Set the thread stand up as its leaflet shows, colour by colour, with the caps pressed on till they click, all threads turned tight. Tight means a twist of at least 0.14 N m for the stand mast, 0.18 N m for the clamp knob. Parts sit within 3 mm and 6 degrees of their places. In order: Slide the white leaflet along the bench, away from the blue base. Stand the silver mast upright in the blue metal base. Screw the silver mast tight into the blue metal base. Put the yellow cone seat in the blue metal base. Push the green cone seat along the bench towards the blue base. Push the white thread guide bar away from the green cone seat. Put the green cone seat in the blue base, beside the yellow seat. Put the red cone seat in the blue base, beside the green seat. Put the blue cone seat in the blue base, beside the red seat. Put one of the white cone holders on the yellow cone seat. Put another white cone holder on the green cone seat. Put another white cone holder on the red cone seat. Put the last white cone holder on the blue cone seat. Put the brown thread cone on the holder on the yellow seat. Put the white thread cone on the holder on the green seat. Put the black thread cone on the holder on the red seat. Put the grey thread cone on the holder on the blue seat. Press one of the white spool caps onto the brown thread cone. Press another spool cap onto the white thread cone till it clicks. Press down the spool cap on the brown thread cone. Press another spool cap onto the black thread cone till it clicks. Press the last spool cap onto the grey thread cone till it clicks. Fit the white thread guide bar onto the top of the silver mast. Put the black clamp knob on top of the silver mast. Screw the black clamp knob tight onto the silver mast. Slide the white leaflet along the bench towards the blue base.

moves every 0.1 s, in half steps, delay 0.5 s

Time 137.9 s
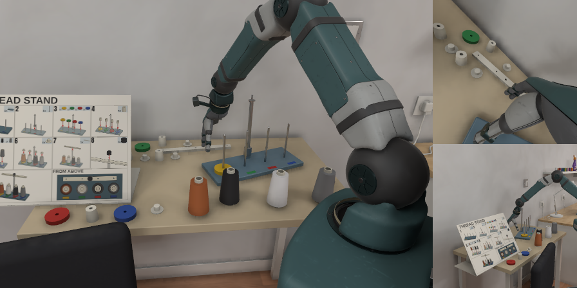C526 R500617479500594465477534591096t524492625i524607624m506608626e542506408

R421496527510478501500t500504500i500496500m500498500
R405494532516472503500i500501500
R401494533518468501500t500506501i500499501m500495500
R401494533520468502500t500502500i500499500m500500499
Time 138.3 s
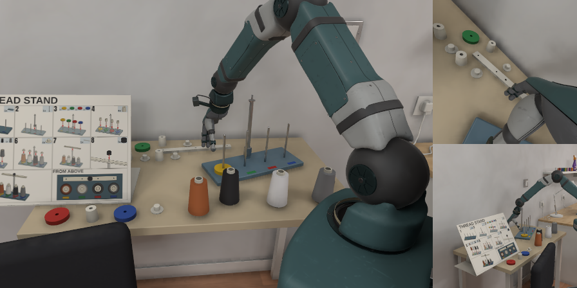C526 R498617480500594466476533591093t515493624i524601625m506600626e541506409

R401494531522468502500t500505501i500496500m500499500
R403494532522468502500t500498500i500503499
R401494531522468502500t500497499i500500499m500500501
R399494533522470502500t500496499m500501500
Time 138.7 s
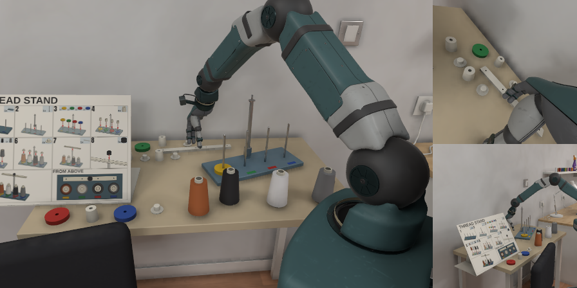C526 R482616486505596474460526588082t515499624i524597626m506596626e534514411

R397494532522472502500
R406504529518478503500
R424518524514484502500
R447530516510490503500
